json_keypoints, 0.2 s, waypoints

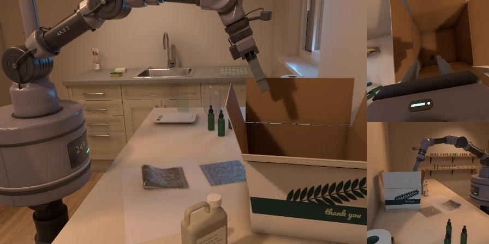R 756 -37 347, 41 0 -91, 0 -100 0, 54. Camera 651 -956 546, -13 94 -32, 99 12 -5
{"arm": {"points": [707.2, -37.1, 457.0, 756.2, -0.1, 347.5, 756.0, -74.1, 347.4]}}

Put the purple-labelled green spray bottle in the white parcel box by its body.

{"arm": {"points": [673.2, -26.2, 539.5, 722.9, 9.6, 429.9, 721.0, -64.5, 429.9]}}
